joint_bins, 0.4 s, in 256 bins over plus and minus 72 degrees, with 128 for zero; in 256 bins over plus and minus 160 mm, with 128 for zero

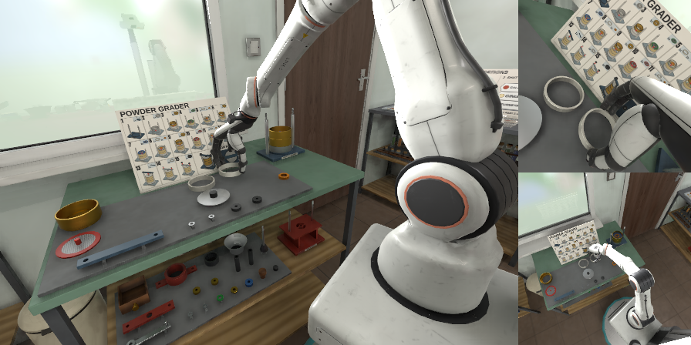R joints 14 20 107 28 23 -54, 685 -91 54, 0 -1 -100, 100 9 0, 85, tips 22 14 177, 34 121 178, 9 121 178, -14 57 87, -30 57 79. Torso joints 405. Base. Camera 56 403 392, 63 -64 -43, -73 -68 -6

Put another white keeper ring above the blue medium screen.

128 127 127 124 131 131 132 128 128 128 128 128 128 128 128 128 128 129 124 127 129 125 128 128 128 128
